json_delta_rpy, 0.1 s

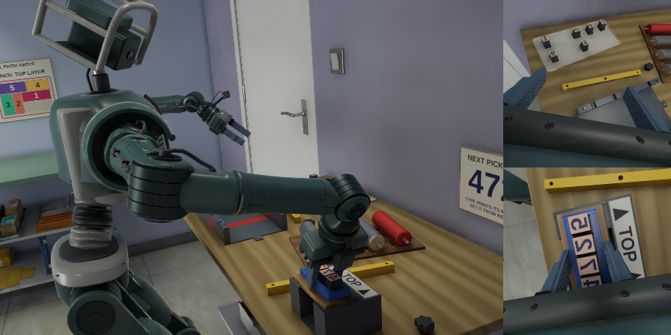R 346 -454 901, 1 44 -90, 100 0 1, 45. L 473 303 1028, 66 -39 -64, -50 -86 0, 110. Base. Camera -33 -1166 1353, 32 91 -27, 93 -36 -10

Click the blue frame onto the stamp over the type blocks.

{"right": {"position": {"x": -0.5, "y": 0.0, "z": -1.0}, "grip": 0.32}}
